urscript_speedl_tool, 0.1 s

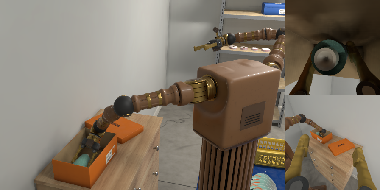R 347 443 1724, -90 19 -39, -33 28 90, 100. L -288 887 1199, -38 62 -69, 92 27 -27, 62. Camera 1882, 0 40 92, 100 -1 0

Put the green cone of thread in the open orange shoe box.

speedl(in_tool([0.000, 0.000, 0.000, 0.00, 0.00, 0.00]), a=5) # right
rq_move(0) # right
speedl(in_tool([0.005, -0.002, 0.000, 0.00, 0.00, 0.00]), a=5) # left
rq_move(53) # left
